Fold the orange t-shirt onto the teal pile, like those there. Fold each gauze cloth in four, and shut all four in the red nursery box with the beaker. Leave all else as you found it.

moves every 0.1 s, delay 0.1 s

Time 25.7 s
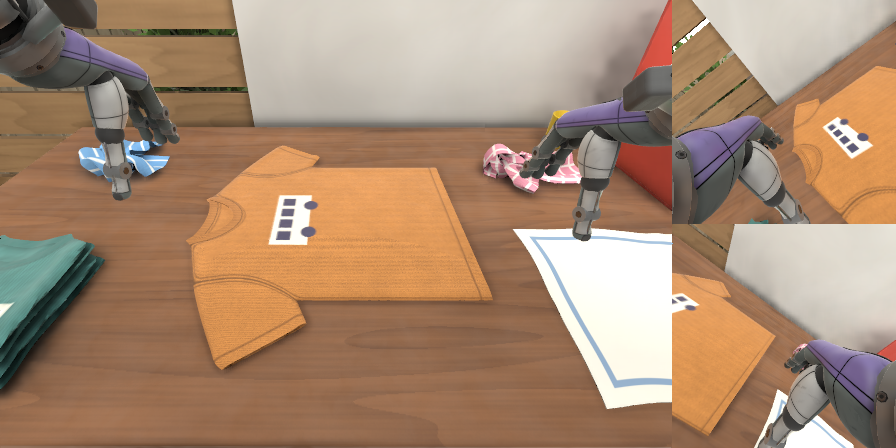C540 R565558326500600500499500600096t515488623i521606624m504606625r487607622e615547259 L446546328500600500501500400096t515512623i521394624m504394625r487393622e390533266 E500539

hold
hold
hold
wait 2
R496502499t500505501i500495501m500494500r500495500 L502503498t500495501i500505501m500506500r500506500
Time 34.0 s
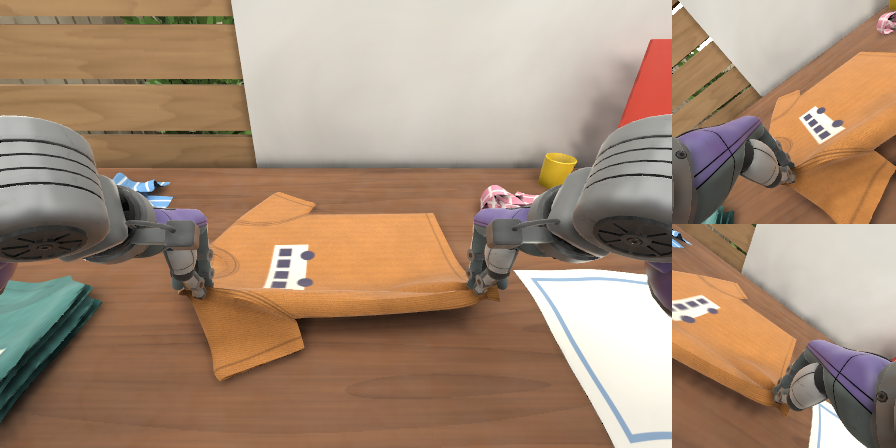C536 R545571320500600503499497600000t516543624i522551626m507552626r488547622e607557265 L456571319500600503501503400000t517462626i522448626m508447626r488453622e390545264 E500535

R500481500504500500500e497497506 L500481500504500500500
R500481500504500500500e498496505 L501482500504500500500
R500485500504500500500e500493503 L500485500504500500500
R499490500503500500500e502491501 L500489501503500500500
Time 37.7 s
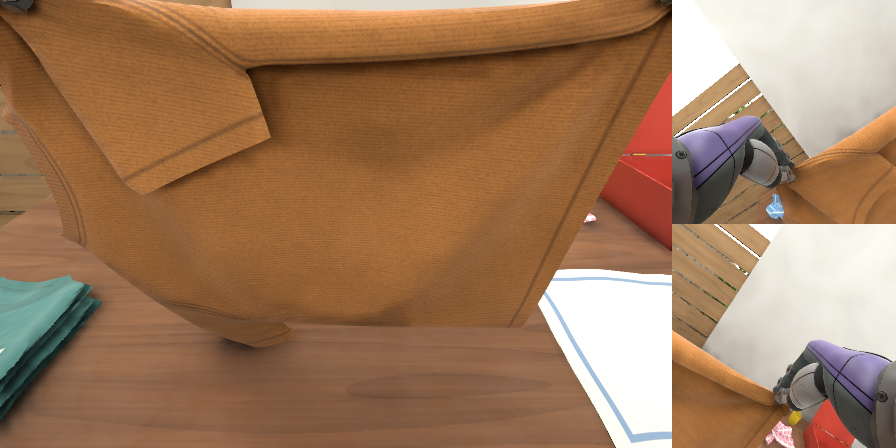C536 R545495302499587550499450587000t516544624i522551626m507552626r488547622e609506262 L457495301499587550501550413000t517461626i522448626m508446627r488453622e393504261 E500535

R500474483506500500500 L500474483506500500500
R500480486504500500500 L500480486504500500500
R500486491503500500500t505539476 L500486491503500500500
R500492496 L500492496
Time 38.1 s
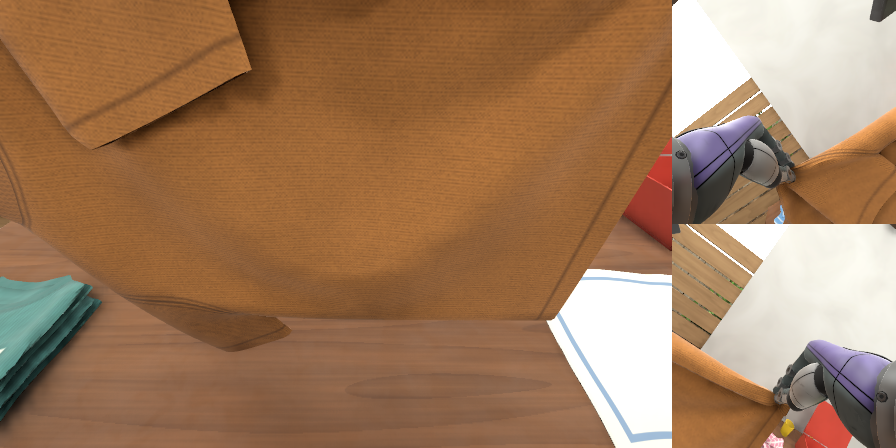C536 R545486296499583556499444583000t516544624i522551626m507552626r488547622e607500261 L457486295499583556501556417000t517461625i522448626m508446627r488453622e395499259 E500535

hold
L500500500
hold
hold
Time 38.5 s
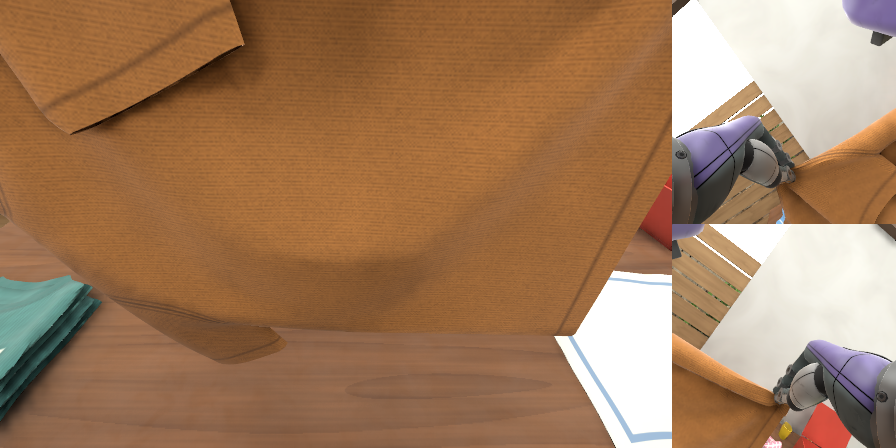C536 R545483294499582558499442582000t516544624i522551626m507552626r488547622e607499260 L457483293499582557501557418000t517461625i522448626m508446627r488453622e395498259 E500535

hold
hold
hold
hold
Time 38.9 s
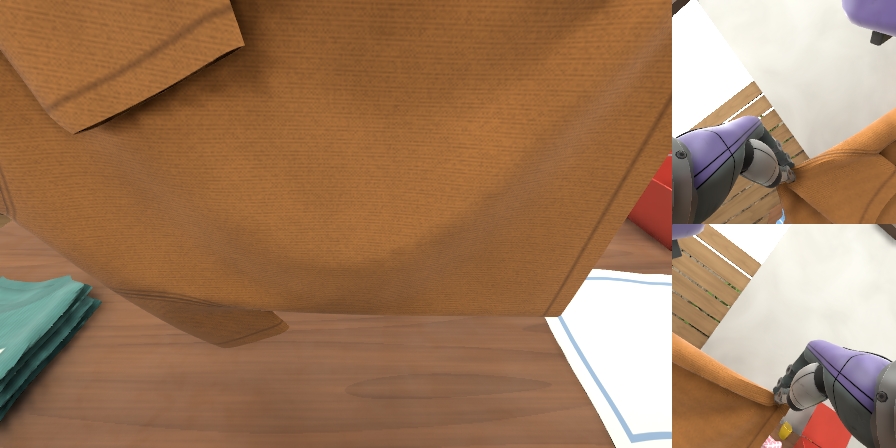C536 R545483294499582557499442582000t516544624i522551626m507552626r488547622e607499260 L457483293499582557501557418000t517461625i522448626m508446627r488453622e395498259 E500535

hold
hold
hold
hold
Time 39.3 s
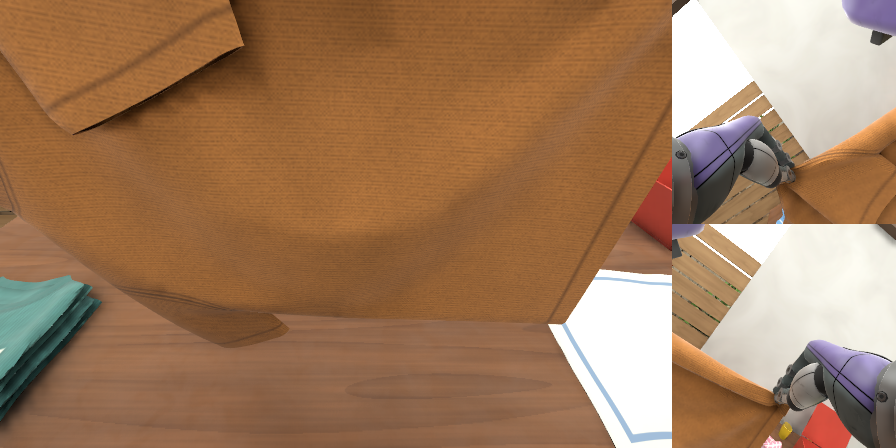C536 R545483294499582557499443582000t516544624i522551626m507552626r488547622e607499260 L457483293499582557501557418000t517461625i522448626m508446627r488453622e395498259 E500535

hold
hold
hold
hold
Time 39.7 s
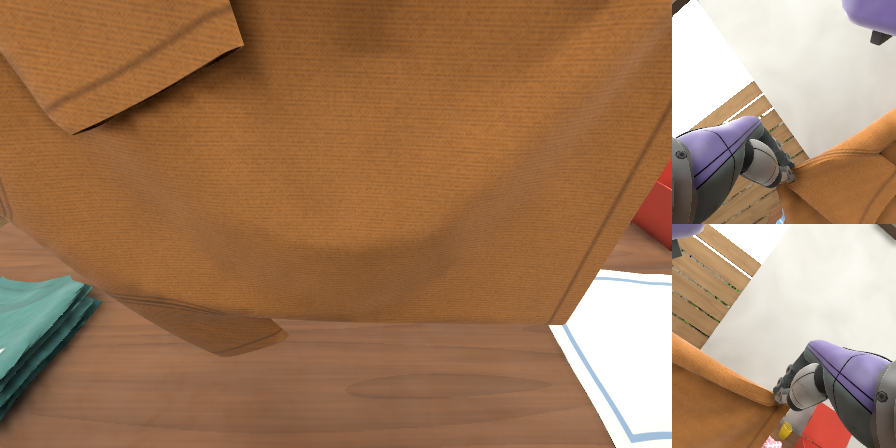C536 R545483294499582557499443582000t516544624i522551626m507552626r488547622e607499260 L457483293499582557501557418000t517461625i522448626m508446627r488453622e395498259 E500535

hold
hold
hold
hold
